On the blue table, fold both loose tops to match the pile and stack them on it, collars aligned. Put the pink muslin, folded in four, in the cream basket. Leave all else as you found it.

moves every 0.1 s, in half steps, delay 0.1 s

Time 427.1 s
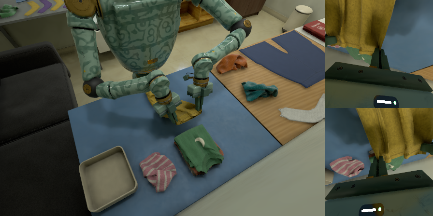C556 R516657340539587470581484557003e426632365 L547658356508587452589515542003e593601433

R496440491487502490500 L501440487483506493500
R494440490487504490500 L502440485483506493500
R496440491487504490500 L502440485485506494500
R500442488486502492500 L505442482487504495500
R503444481486502492500 L508446477488504493500
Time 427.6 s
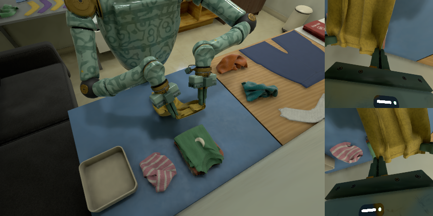C556 R515641338545579459581483557003e425630363 L547642352510579439592516535003e595595433

R507452479490502494500 L509452475490502494500
R509458480491502495500 L508458477491502495500
R506470485493502496500 L507470483493502496500
R503482490 L506482490495500497500
R500492496 L503492495
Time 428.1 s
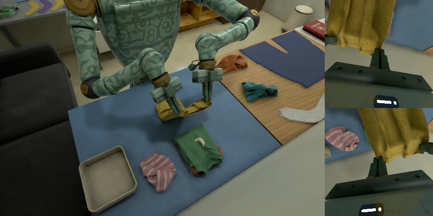C556 R516631333548573452581484557003e428627360 L549631347512573433594514532003e596592432

hold
hold
hold
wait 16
R500500496497500501500 L502498497
R504500489 L503498490
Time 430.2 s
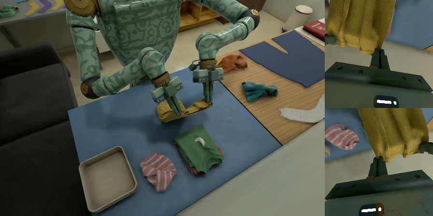C556 R517630332548573451581485557003e428627360 L550631346512573433593514532003e596592431

R509500480498502499500 L509498480497502501500
R514498471497502498500 L514500471496502500500
R520500463495500497500e505484487 L518502464496500500500e496496491
R521502459 L518502460496500500500
R519504458498500499500 L519502458
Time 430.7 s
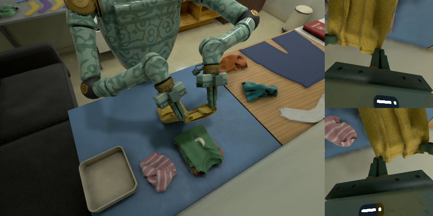C556 R521631324549571449581485557003e430624357 L553631338512571431594515532003e594592429

R520508461 L521504459
R521514462 L520510461
R521518462502500501500 L520518461502500501500
R519522462 L519524462
R518524464502500501500 L518526464502500501500
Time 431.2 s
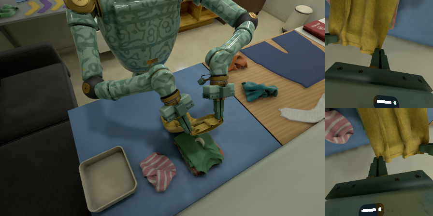C556 R526635313548572450581485557003e434621355 L559635327511572431594516532003e591593425

R517528466503500502500 L517528466503500502500
R515530469505500503500 L516528468505500503500
R515532469505500503500 L515532469505502503500
R516534472508500502500 L516534470507500504500
R515536474508500502500 L516536472507500504500
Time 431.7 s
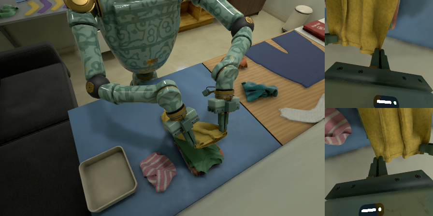C556 R531644304546575454581484556003e439618355 L563644318509575435593517532003e586595420

R512538475507500504500 L512536475505500503500
R512540479507500504500 L510540478506500501500
R510542483507500504500 L510540483508500502500
R509542484507500504500 L509542484507500504500e474504477
R506544485507500504500 L508542486507500504500
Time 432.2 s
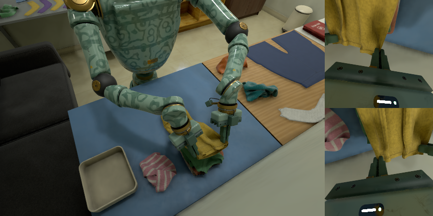C556 R534655299544580459582483555003e446616355 L566655312506580440593517533003e579597414

R506540490505500503500 L507540488505500503500
R505534491505500503500 L505536491505500503500
R503524495 L501524494503500502500
R499516497502502501500 L502514497
L500506500502500501500
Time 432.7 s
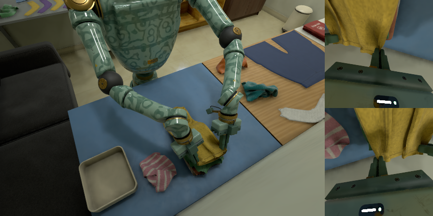C556 R535663296542583462582483554003e451614356 L567663310505582444592518534003e573600410

R499502502
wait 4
R500498500
R500496500
hold
hold
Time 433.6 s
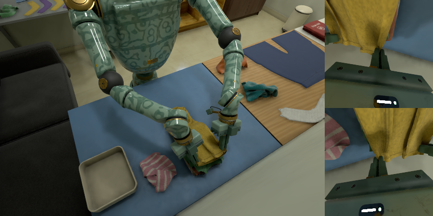C556 R535663296542583462582483554003e451614356 L567663310504583444592518534003e572600410

hold
R500502500502500501500 L500500500
R500506500 L500504500
R501510498 L501510498501500498500
R501514498502500501500 L503514499
R499512497 L503512499503498499500
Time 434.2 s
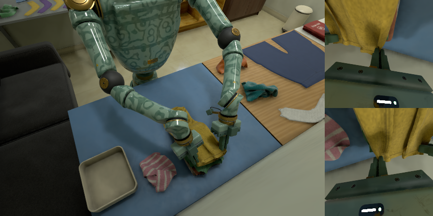C556 R535665296542583463583483554003e453614356 L567665310505583445592518534003e570600409

R498508499503498499510 L503508499502498501510
R498502499503498499507 L503502499500500500507
R497500498502500501504 L502500501500500500507
R497498501 L503498502
R496496500500500500511 L505496503500500500505
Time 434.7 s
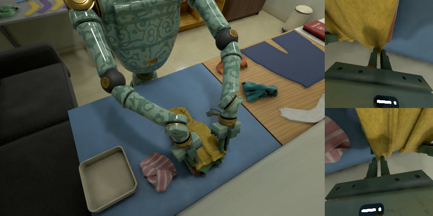C556 R535667295541584465582482554017e453613356 L568667309505584445592518535018e569601409

R492494498 L506494506
R490490497499502502500 L506490506501500498500
R489482499 L507482508
R487470499499502502500 L509470512501498498500
R483454511498502503500e473500487 L502456522504498497500
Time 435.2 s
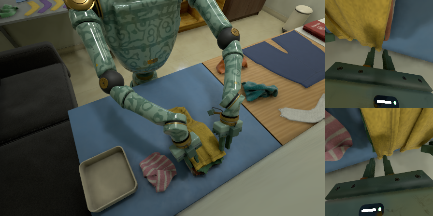C556 R533664295540584464583483553023e450613355 L570664311506584446592517535022e573599411

R481444526499502506503 L493444533505498496503
R475448537501498507500 L486448542506502497500
R473462545501490510500 L479462550509510496500
R471478552504480514500 L473476556512520495500
R471486561505472516500 L470486563516528493500e532480525
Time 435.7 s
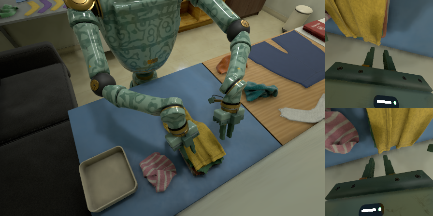C556 R527652303536587466582488557026e442615353 L567652321507586450594511533025e584594417

R467492568506468517500 L467492568517532494500e529480523
R466494575506466517500 L465494572517534494500
R465496576505466519500 L461496574519534495503
R466498575505466519503 L461496574519534495500
R467500571506466517500 L462498568517534494500
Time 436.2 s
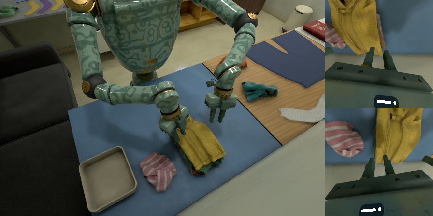C556 R518650321530593479563497578028e433617353 L558650339500593463600503505028e591590423

R470500566506466517500 L462500564517534494500
R472502562503464515500 L463502559513536493500
R476502555501462510500 L465502551507538495500
R477506554501462507500 L466506550505538496500
R478508552499462506500 L465508547504538497500
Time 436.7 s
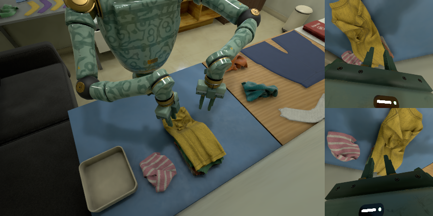C556 R511650337524596489536501593029e428618352 L549650354495596473596498473028e593589426

R479512550499462506500 L466512545504538497500
R480514548500462504500 L469514544502536497500
R481516547498464503500 L470516543503536495500
R482518545498464503500 L471516541503538495500
R483522543500462504500 L471520539502538497500
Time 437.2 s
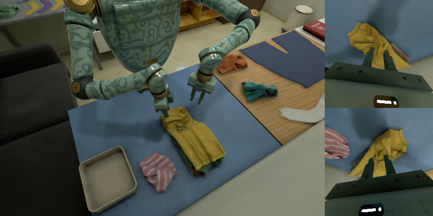C556 R505654350523597496502504600029e422620354 L540654365490597478582495442028e594591429

R484524541499462506500 L472522537502536497500
R483526539499464506500 L473524536502536497500
R485526535498464503500 L474526534502536497500
R487526532498468503500 L476526530504532497500
R490524526498472503500e497516514 L479524525502528497500
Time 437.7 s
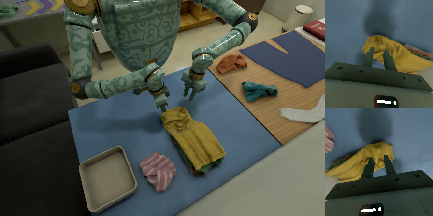C556 R501661360520598501468505595029e420624357 L533660374487598484558494419028e593595430

R493516517498480503500e499514511 L487518516502520497500
R496510511499488502500 L492510510501512498500
R499504506500494500500 L497504505500506500500
hold
hold
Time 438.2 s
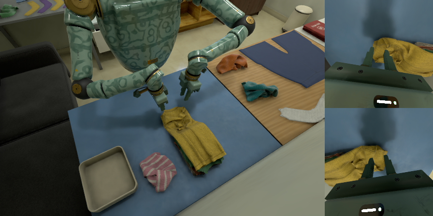C556 R500664363518598503455505589029e419626359 L530664378487598487546494411028e592597429

hold
R498504499 L499504497500500500503
R498512499500500500504 L500512496500500500504
R500522500 L500522496
R500532500 L501532494500500500503
R501538498498500499500 L500538491498500499500
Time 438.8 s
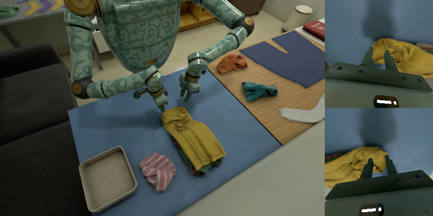C556 R500668363518598503456505589033e419628360 L531667377487598487546494411035e591600429

R501540498497502498503 L500540491
R501538498 L501538494
R500534500 L500534496
R500530500 L499530497
R500528500 L499528497
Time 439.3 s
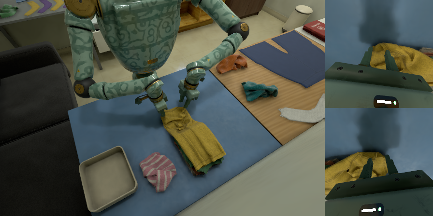C556 R500678363518598502456507590036e418631365 L531678375487598487546494411035e588605429

R500524500 L498524499
R502518501 L500518500
R500512500 L500512500
R500506500 L500506500
R500502500
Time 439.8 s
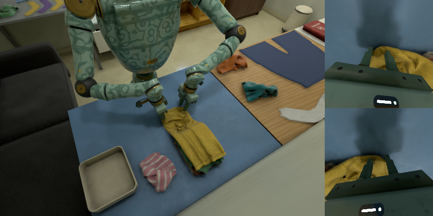C556 R500683363518598502456507590036e418632366 L531683374487598486546494411035e587608430

hold
hold
L499500502
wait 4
R500502500 L500500500
L500502500
R500502500 L498504499
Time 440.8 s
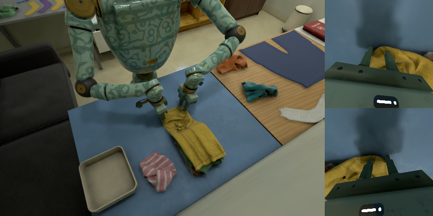C556 R500683363518598502456507590036e418633366 L531683374487598486546494411035e587608430

R500502500 L498504499
R501504503 L498504499
R501504503 L500504500
R500504500 L500506500
R500502500500500500495 L500506500500500500495
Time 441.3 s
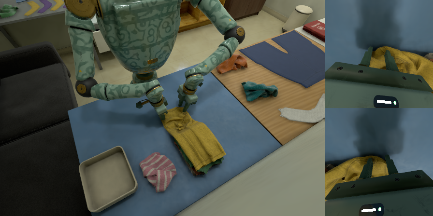C556 R500684363518598502456507590036e418633367 L531685374487598486546494411035e586609430

L498504499
R500502500 L497504501
hold
R502502501500500500494 L499502502500500500493
hold
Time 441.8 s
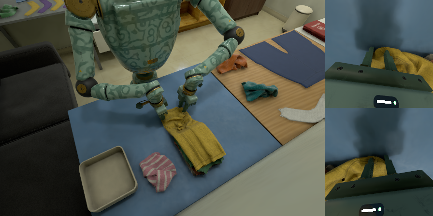C556 R501685363518598502456507590025e418633367 L531686374487598486546493411024e586609430

R500502500500500500493 L499504502500500500495
hold
R499502502500500500495 L497504501500500500494
hold
R500502500500500500495 L499504502502500501495
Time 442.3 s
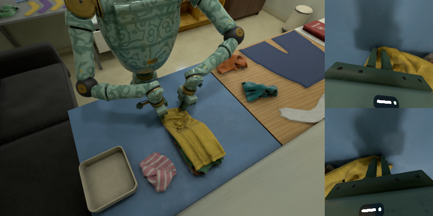C556 R501686363518598502456507590013e418633367 L530686374488598485546493411014e586609430

R500502500
R500502500500500500495
R500504500
hold
hold
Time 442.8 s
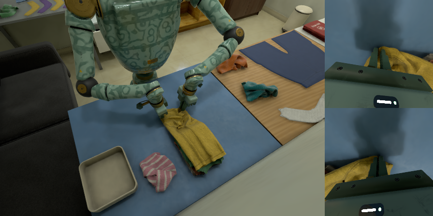C556 R501686363519598502456507590003e418633367 L530686374487598486546493411009e586609429

L499506502
hold
L499504502
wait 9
L499506502
hold
L499504502
hold
hold
hold
hold
hold
L499506502
hold
L499504502
hold
hold
hold
hold
L499506502
hold
hold
L499504502
hold
hold
hold
L499506502
hold
L499504502
hold
hold
hold
L499506502
hold
hold
L499504502
hold
hold
L499506502
hold
hold
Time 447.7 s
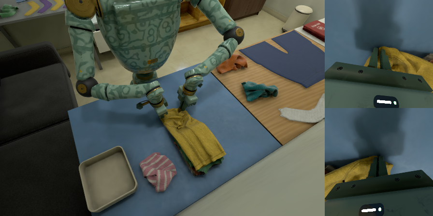C556 R501686363519598502456507590003e418633367 L530686374487598486546493411009e586609429

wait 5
R500500500 L499500502
R500492500 L499492502
R500476500 L502478501501498498495
R501462498 L503462499
R502450497 L504450497
R503442495 L504444497
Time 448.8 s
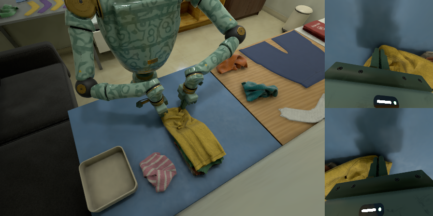C556 R501680362519598502456507590003e419631364 L531680374488598486547493412003e588606429

R504436493498498499500 L506438494
R505434491 L507434492498500499500
R509430489498500499500 L508432490
R510428485 L509430489498500499500
R511430481498502499500 L510432485
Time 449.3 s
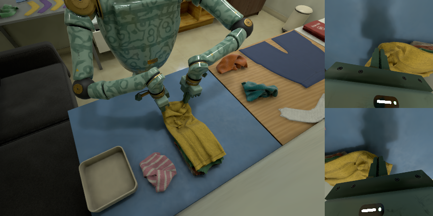C556 R502663360519598500456508589003e422623356 L532663371488598485547492412003e591595427

R512432479e520466472 L512432482499500497500
R514436476497500498500 L512436479497500498500
R515440474497500498500 L513440477497498498500
R518440467494500499500 L518442471495498497500
R521442462495502497500 L520442463495500497500
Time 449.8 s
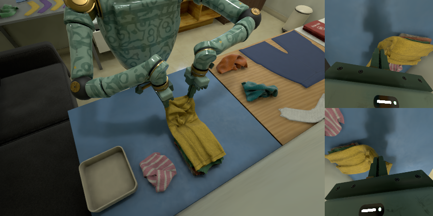C556 R506645353520598498457511589003e427613349 L536645366490598482547489413003e593585425

R524446456495502497500 L523446458495500497500
R527450451493502496500 L525452455495498497500
R527460451493500496500e526480494 L526462453493498496500
R528466449493502496500e526488498 L527466451491498495500
R528472445491502495500 L528472449491498495500
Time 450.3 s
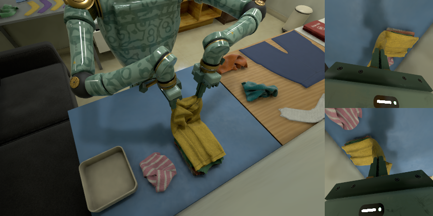C556 R513633340523597493458516589003e434605345 L543633354493597477548483414003e592578422

R530476441490502494500 L528478445491498495500
R529484443490502494500 L529484443490498497500
R529490443490502494500 L528490445489498496500
R528498445490502494500 L527498447490498494500
R528506445490502494500 L527506447490498494500
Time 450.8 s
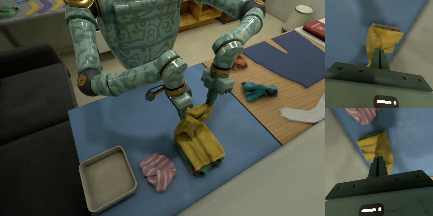C556 R521628325527595485460525588003e441603346 L550629340497595470548475416003e588578417

R526518446490502494500 L524516449490498494500
R526524448490502494500 L523524451489498496500
R522528455489502496500 L522526455489498496500
R521530459489502496500 L520528461489498496500
R518534464490502494500 L517532466490498494500
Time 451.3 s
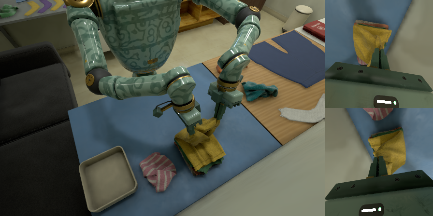C556 R528634312530593476463534586003e447604348 L557634327501592462548466419003e584583414

R517538466490502494500 L513538468490498494500
R515540469490502494500 L512540470490498494500
R514542471490502494500 L513542473490498497500
R513542477491502495500 L511542476490498497500
R511542481491502495500 L509540480491498495500
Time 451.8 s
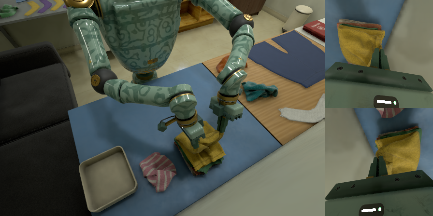C556 R532644303533589469466542584003e449607350 L561644319506589455548458423003e579590412

R509540484493502496500 L507538483493498496500
R506538485493500496500 L506536485495500497500
R507534488495500497500 L504534489494500499500
R505530491495502497500 L504530493
R502520497 L505520496497498498500
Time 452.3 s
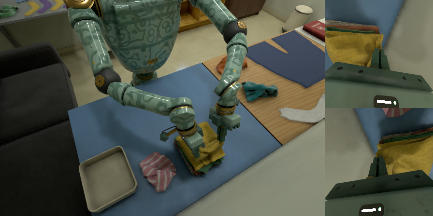C556 R534654298535586464468548582003e451609352 L563654314509586450547452426003e576595411

R501512498 L501512498
R500504500 L498504499498500499500
hold
hold
hold
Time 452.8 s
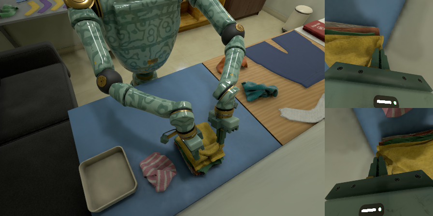C556 R535657298536586462469549581003e451610353 L563657314509586449547451427003e575596410

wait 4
R500502500498500499500 L500500500498500499500
R499504497 L501504498
R500510496497500498500 L503510495497500498500
R502512492495500497500 L504512493495500497500
R502514492493500496500 L504512493493500496500
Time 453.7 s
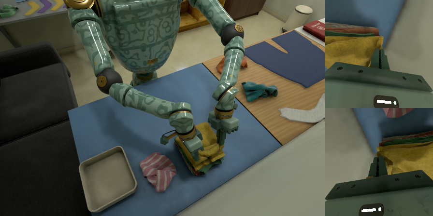C556 R535659297537584461469551580003e451610353 L564659313510584447547449428003e574598410

R504510493493502496510 L504510493493498496510
R503506495493502496505 L503506495493498496506
R502502497 L502502497494500499500
R499502497496500500500 L502500497496500500500
R501500498494500499512 L502498497497498498510
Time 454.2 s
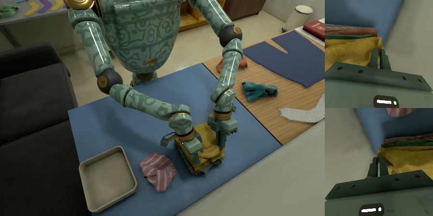C556 R536661295538581456471556578007e451611354 L565661311513581443546444431008e574599411

R502500497495502497500 L500500496495498497500
R504498493495502497505 L501500494493500496504
R506498490493502496500 L506500490491500495500
R509500484490502494500 L509500484491498495500
R509500480490502494500 L509500480490498494500
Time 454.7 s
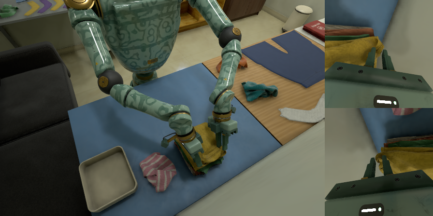C556 R537661293540577450474562574020e452612354 L566661309516577438545438435020e572600410

R509498480490502494500 L509498480489498496500
R509492484491502495500 L509494484492498498500
R506486490495500497503 L510486490495498497503
R502478492 L508476493497498498503
R498476495498500499500 L505474496498500499500
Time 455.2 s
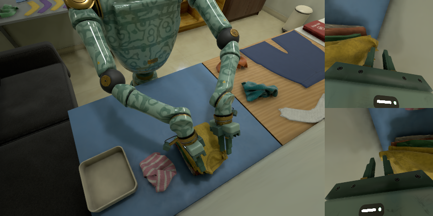C556 R539658289542573446477567571023e453610354 L569658305519572434544433440023e571600409

R499478497 L502478497
R498484499 L501486498
R500492500 L500492500
hold
hold
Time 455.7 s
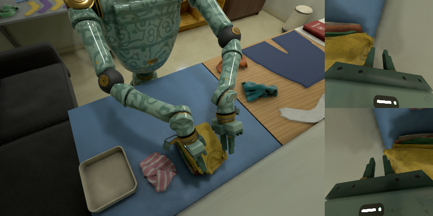C556 R539655288542572445477567571023e453610354 L569655304519572434543433440023e572599409

hold
R499492502 L499492502e505490498
R496484503 L501486503
R494470503502500501500 L502474505502500501500
R491462504505500503500 L501466507505500503500
R485462506507502504500 L500462512507498504500
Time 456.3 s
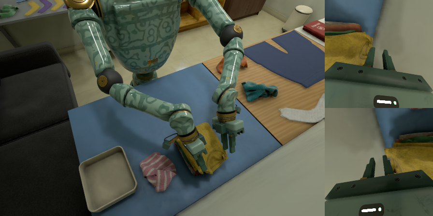C556 R538651289542573446477566571023e451609352 L569651305519573434544434439023e574595409

R480472507510506503500 L502466517508496507500
R474482506514516499500 L502472526510488510500
R468490505518526496500 L501478535512482511500
R460494505519530495500 L500482546514478512500
R455496507519530495500 L498484554515478515500
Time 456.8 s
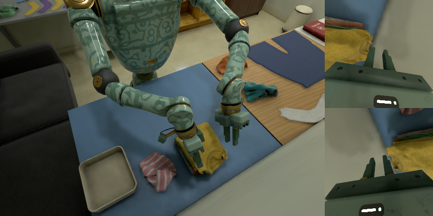C556 R532646290535579450488557581023e448609351 L569644311519580443555443439023e579591412

R450496507521530496500 L496486562515476515500
R449498506521532496503 L493488567515476515503
R450498504521532496500 L491490570515478515500
R450498504521530496500 L489494574515478515500
R451500505520530497500 L487496573516476513500e524484523
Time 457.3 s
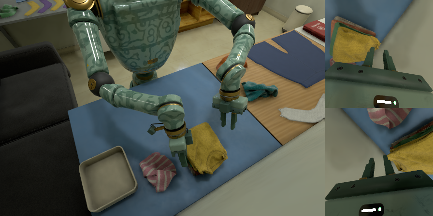C556 R518645291526586457515541590026e442612351 L568640328518588456573459446026e587589418

R453502506520530497500 L486498570516476513500e522482519
R458502506517530494500 L483500568512478516500
R460504505517532491500 L479504566511480517503
R463506505514532492500 L477506570509480517500
R465510506514532492503 L475508571509478517500
